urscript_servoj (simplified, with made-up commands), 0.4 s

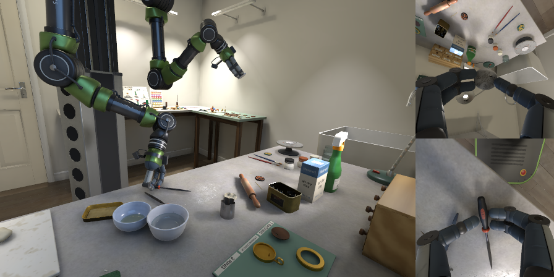R joints -35 -14 80 -34 -90 -57, 281 -152 0, -6 -1 -100, -14 99 0, 15, tips 0 -17 129, 12 15 130, -12 15 130. L joints -15 -4 136 -49 -99 -83, 508 217 418, 64 0 -77, 0 100 0, 27, tips 0 23 129, 12 -21 131, -12 -22 131. Torso joints 775. Base. Camera 642 -701 360, -28 93 -25, 95 30 5
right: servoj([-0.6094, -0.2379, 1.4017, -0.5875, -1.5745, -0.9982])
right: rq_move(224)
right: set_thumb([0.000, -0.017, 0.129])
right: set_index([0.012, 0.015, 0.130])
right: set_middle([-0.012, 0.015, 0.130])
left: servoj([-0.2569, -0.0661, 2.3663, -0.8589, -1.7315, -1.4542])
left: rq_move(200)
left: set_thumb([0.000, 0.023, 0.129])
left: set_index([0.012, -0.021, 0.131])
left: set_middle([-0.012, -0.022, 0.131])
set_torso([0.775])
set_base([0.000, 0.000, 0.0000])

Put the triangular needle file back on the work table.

right: servoj([-0.6074, -0.2429, 1.4185, -0.5887, -1.5829, -1.0059])
right: rq_move(207)
right: set_thumb([0.000, -0.021, 0.130])
right: set_index([0.012, 0.020, 0.131])
right: set_middle([-0.012, 0.021, 0.130])
left: rq_move(229)
left: set_thumb([0.000, 0.010, 0.122])
left: set_index([0.012, -0.012, 0.127])
left: set_middle([-0.012, -0.012, 0.126])
